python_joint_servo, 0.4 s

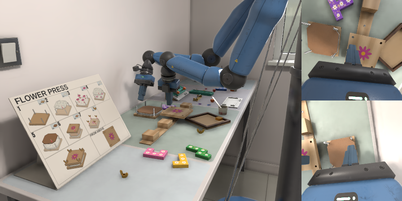R joints 0 25 72 27 -88 107, 616 -112 82, 13 45 -88, 96 -27 0, 0. L joints -31 15 89 13 -96 108, 462 -74 78, -1 -26 -97, -96 26 -7, 0. Torso joints 749. Base. Camera 300 1164 443, 19 -94 -27, -98 -20 -2
right.servo_j([-0.008, 0.435, 1.253, 0.464, -1.542, 1.873])
right.gripper.move(0.000)
left.servo_j([-0.545, 0.260, 1.559, 0.229, -1.681, 1.879])
left.gripper.move(0.000)
torso.move(0.749)
base.move(0.000, 0.000, 0.000)

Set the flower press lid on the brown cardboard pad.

right.servo_j([-0.073, 0.211, 1.581, 0.448, -1.597, 1.990])
left.servo_j([-0.488, 0.034, 1.820, 0.402, -1.735, 1.859])
